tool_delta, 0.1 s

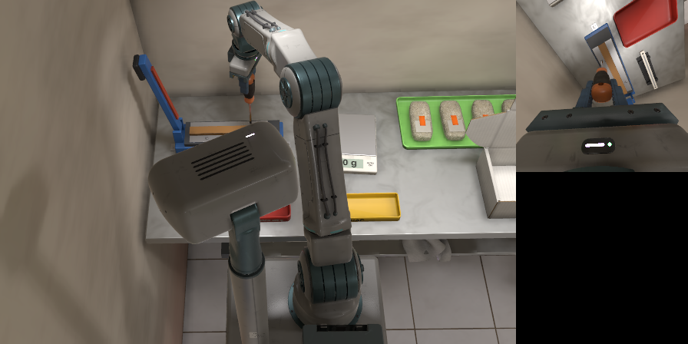R -64 1218 1045, -3 100 2, -38 1 -93, 31. Base. Camera 2315, -3 84 54, 100 3 0

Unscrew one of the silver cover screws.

R501500504498500438491 B500500500
